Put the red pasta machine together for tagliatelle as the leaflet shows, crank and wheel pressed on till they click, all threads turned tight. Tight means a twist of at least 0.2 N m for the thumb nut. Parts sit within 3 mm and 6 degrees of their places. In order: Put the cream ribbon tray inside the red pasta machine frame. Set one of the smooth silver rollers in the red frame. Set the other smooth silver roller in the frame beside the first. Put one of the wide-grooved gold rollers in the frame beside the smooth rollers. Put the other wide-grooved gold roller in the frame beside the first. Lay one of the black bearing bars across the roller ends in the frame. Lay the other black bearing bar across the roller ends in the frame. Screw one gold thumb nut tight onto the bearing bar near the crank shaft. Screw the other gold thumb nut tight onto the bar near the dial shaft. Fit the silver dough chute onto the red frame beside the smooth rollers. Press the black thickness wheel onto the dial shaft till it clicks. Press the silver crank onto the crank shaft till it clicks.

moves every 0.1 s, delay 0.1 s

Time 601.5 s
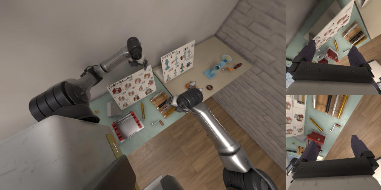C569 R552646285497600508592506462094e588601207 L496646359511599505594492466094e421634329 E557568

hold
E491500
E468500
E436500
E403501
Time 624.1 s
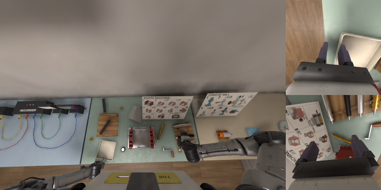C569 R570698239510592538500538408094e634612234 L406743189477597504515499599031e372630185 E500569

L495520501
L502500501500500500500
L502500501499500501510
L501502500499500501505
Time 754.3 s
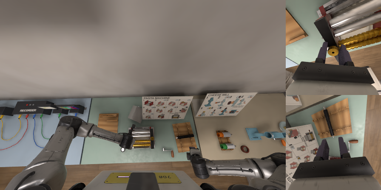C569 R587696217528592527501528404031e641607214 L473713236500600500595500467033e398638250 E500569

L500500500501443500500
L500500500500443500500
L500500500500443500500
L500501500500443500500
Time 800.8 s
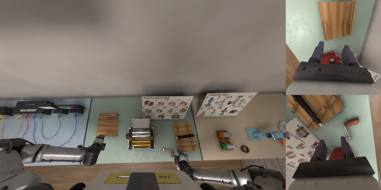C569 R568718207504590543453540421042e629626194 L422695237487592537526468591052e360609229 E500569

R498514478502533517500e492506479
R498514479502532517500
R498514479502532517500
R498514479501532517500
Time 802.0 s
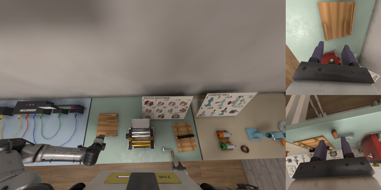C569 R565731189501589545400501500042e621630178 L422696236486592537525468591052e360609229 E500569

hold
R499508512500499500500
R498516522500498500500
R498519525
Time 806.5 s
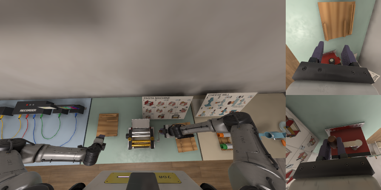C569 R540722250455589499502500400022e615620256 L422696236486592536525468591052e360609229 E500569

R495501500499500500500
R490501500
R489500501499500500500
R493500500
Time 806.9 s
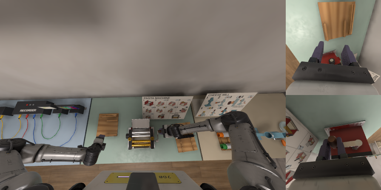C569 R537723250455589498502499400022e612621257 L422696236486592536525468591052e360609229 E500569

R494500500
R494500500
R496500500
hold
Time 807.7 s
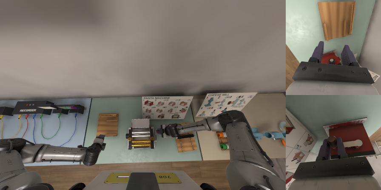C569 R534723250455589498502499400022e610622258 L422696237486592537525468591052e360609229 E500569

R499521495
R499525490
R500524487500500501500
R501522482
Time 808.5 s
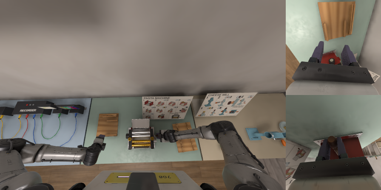C569 R534740238454589498501499400023e606636245 L422696237486592536525468591052e360609229 E500569

R501505476500499500510
R501502485
hold
hold
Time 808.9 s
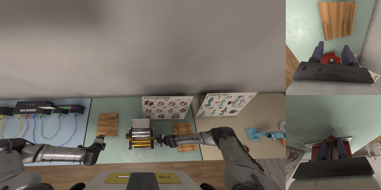C569 R534741231454589498502499400024e607638240 L422696237486592536525468591052e360609229 E500569

R500500500
hold
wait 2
R500498500500500500467
R500486500
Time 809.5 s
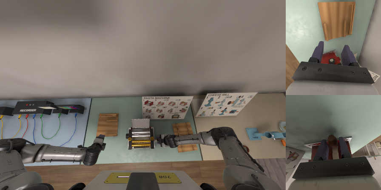C569 R534741231454589498502499400033e607637240 L422696236486592536525468591052e360609229 E500569

R501474500
R502469501e516484508
R501471500e514485507
R498479500e508490505
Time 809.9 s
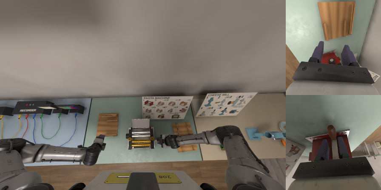C569 R535730231454589498502499400020e614631242 L422696236486592536525468591052e360609229 E500569

R496488500e503495503
R494494500e499499502
R494497500e498501502
R494499500e497502502
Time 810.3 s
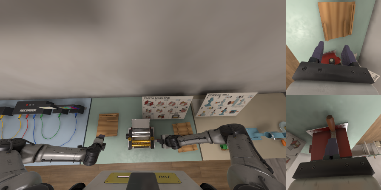C569 R533725231454589498502499400000e614630243 L422696236486592537525468591052e360609229 E500569

R495500500e497502501
Re498501501
hold
hold
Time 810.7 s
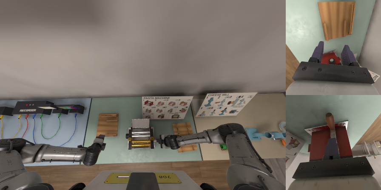C569 R532725231455589498502499400000e613631244 L422696236486592536525468591052e360609229 E500569

hold
R496500500
R493500500
R490500500
R487500499
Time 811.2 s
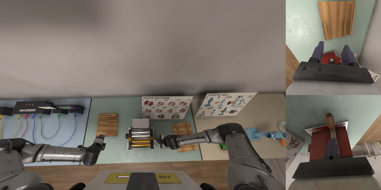C569 R531725231456590498502499400000e612631244 L422696236486592536525468591052e360609229 E500569

R484499499
R481499499
R480499500500500503500
R479499499
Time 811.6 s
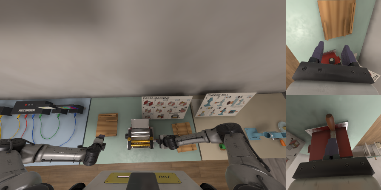C569 R531725231457590498502499400000e611632244 L423696237487592537525468591052e360609229 E500569

R479498499
R480498499
R486498499
R493499499
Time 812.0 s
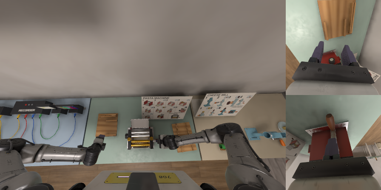C569 R531725231457590498502499400000e612631244 L422696236486592536525468591052e359609229 E500569

R496499500
R498500500
hold
hold
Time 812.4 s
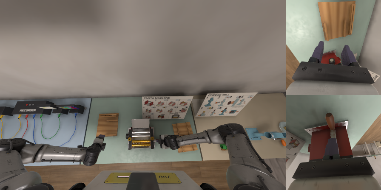C569 R531725231455589498502499400000e613631243 L422696236486592536525468591052e360609229 E500569

hold
R500500500
R502500500500500500533
hold
hold
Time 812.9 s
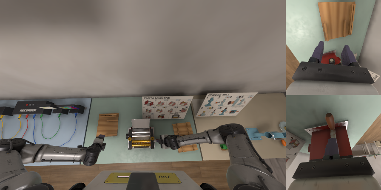C569 R532725231455589498502499400000e614630243 L422695236486592536525468591052e360609229 E500569

hold
hold
hold
hold
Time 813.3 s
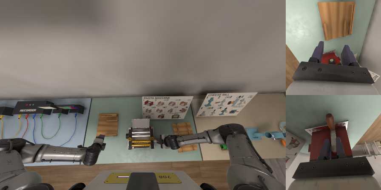C569 R532725231455589498502499400027e614630243 L422695236486592536525468591052e360609229 E500569

hold
hold
R496501500
R492502500
R490502500
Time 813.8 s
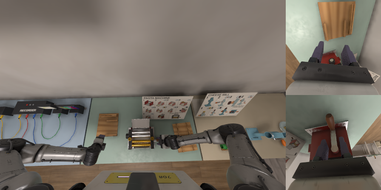C569 R531725231455589498502499400033e612631243 L422695236486592536525468591052e360609229 E500569

R492501499
R495500499
hold
hold
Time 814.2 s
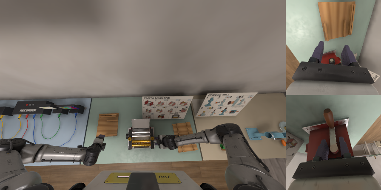C569 R528726231455589498502499400033e611633244 L422695236486592536525468591052e360609229 E500569

R500500500500500500467
hold
hold
hold
hold
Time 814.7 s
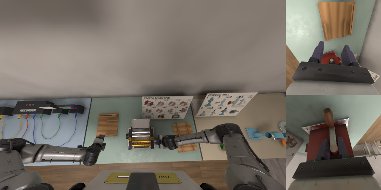C569 R528726231455589498502499400022e611633244 L422695237486592537525468591052e360609229 E500569

hold
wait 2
R501500500
R502500500
hold
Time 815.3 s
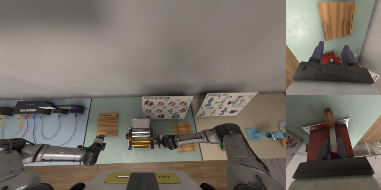C569 R528726231455589498502499400022e611633244 L422695236486592536525468591052e360609229 E500569

hold
R502500500500500500512
hold
hold
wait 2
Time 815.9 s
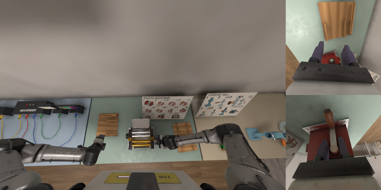C569 R529726231455589498502499400034e611632244 L422695236486592536525468591052e360609229 E500569

R499500500
hold
hold
R507487500e509490504 L500500500500500500540
R515474501501500500540 L500500500500500500540
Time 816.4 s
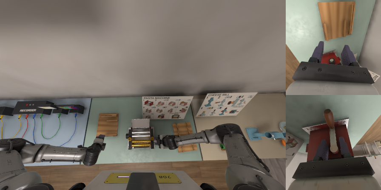C569 R529724231454589498502499400034e613631244 L422695236486592536525468591052e360609229 E500569

R526470503503503495540 L501500500500500500540
R534472502506506489540 L500500500500500500540
R543472503510509483540 L500500500500500500532
R551472505514512479540e528481476
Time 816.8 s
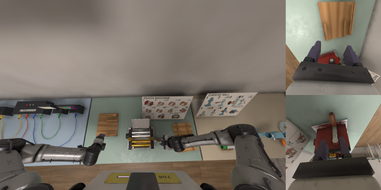C569 R541712232465593507496506400043e625621239 L422695236486592536525468591076e360609229 E500569

R555471504515513478540e524481477
R553471505515513478538
R545475504513511481500
R535481503510508486500
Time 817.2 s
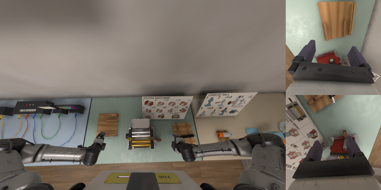C569 R566698234503595532483532407084e635613229 L422695237486592537525468591094e360609229 E500569

R519490501506505492500
R506497501
hold
hold
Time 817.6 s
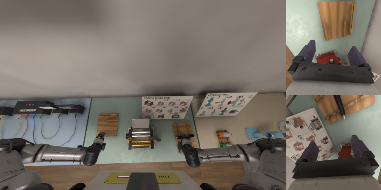C569 R571696234511592537481538410094e636612227 L422695237486592537525468591094e360609229 E500569

hold
hold
hold
hold
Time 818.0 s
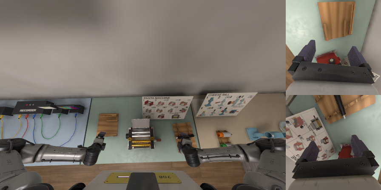C569 R571696234511592537481538410094e636612227 L422695237486592537525468591094e360609229 E500569

hold
hold
hold
hold
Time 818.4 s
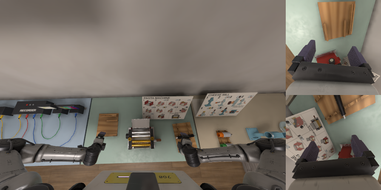C569 R571696234511592537481538410094e636612227 L422695237486592537525468591094e360609229 E500569

done
